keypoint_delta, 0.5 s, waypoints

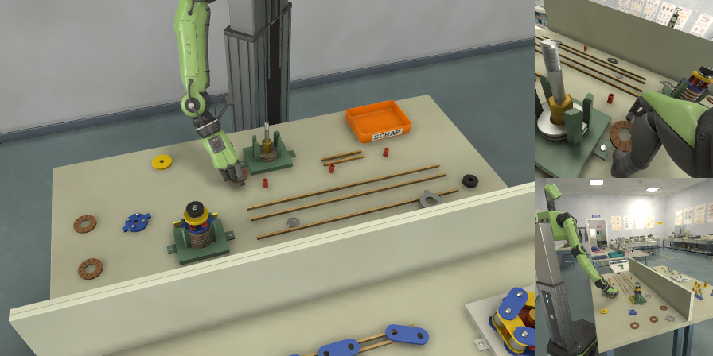R -88 945 922, 26 96 9, 34 0 -94, 37, tips 16 11 112, 15 82 114, 7 43 74, -10 40 66. Base. Camera 1749, -1 72 69, 100 1 0

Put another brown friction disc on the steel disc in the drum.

R500508501503500491496500505t500504496i501495494m500500500r500500500 B500500500
